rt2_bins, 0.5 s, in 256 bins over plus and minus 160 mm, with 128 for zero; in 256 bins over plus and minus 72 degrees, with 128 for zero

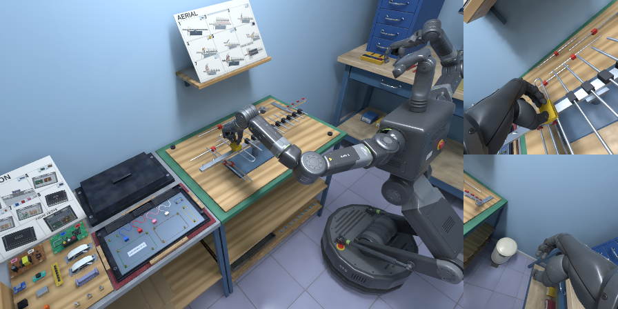R 356 -363 1125, 10 -1 -99, 99 -10 10, 28, tips 15 25 124, 24 68 125, 7 68 125, -10 40 66, -21 39 60. L 549 560 979, 0 0 -100, -100 1 0, 14, tips 15 -32 124, 24 -61 125, 6 -61 125, -10 -40 65, -21 -39 59. Base. Camera -220 1142 1739, 61 -44 -66, -63 -78 -6

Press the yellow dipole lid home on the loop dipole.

0 127 127 128 128 128 128 181 128 128 128 128 128 128 128 128 128 128 128 128 128 128 128 128 128 117 128 128 128 213 127 130 129 128 126 129 128 126 129 128 128 128 128 128 129 128 128 128
